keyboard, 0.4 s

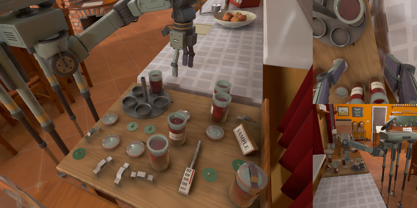R 73 351 609, -1 100 0, 62 0 79, 78. Base. Camera 504, -5 66 75, 100 7 0

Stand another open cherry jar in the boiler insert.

> d89 f1 s33 e13
